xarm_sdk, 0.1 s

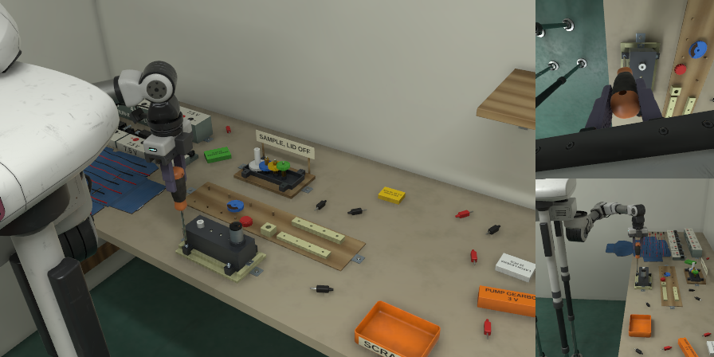R 587 45 203, -1 -1 -100, 100 10 -1, 31. Camera -229 -677 892, 72 44 -55, 49 -87 -6
arm.set_servo_cartesian([587.5, 45.0, 203.2, -179.6, 0.5, 95.6])
arm.set_gripper_position(241)

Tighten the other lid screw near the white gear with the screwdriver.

arm.set_servo_cartesian([586.9, 44.8, 199.2, -179.6, 0.5, 64.1])
arm.set_gripper_position(173)
